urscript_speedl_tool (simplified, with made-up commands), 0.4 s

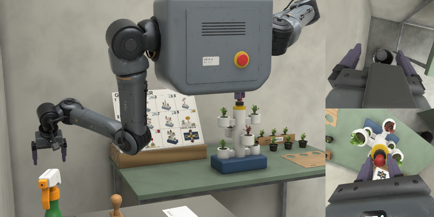R 336 289 1845, 0 100 0, -52 0 -85, 38. L -439 473 1546, -14 90 41, 95 0 32, 94. Base. Camera 624, 0 18 98, 100 2 0

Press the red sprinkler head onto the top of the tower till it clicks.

right: speedl(in_tool([-0.001, 0.000, -0.062, 0.00, 0.00, 0.00]), a=5)
right: rq_move(152)
left: speedl(in_tool([0.000, 0.000, 0.000, 0.00, 0.00, 0.00]), a=5)
left: rq_move(0)
set_base([0.000, 0.000, 0.000])
